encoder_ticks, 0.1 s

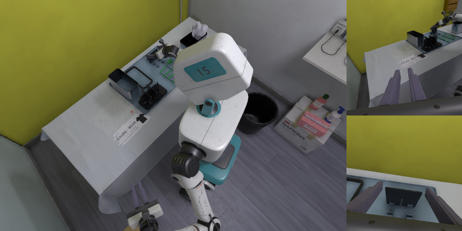R joints 29 44 -20 80 -155 47 28, 682 -478 845, 80 -19 -57, -23 -97 0, 110. L joints -45 23 96 130 -52 97 -45, 206 399 1047, 73 -53 -44, -59 -81 0, 20. Torso joints 334. Base. Camera -19 447 1990, 24 -40 -88, -88 -48 -1
2375,2544,1826,2955,285,2578,2361,110,1541,2311,3135,3523,1454,3154,1536,20,334,0,0,2048

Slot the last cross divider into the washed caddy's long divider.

2374,2543,1826,2953,283,2575,2362,111,1541,2311,3135,3524,1454,3154,1536,20,334,0,0,2048
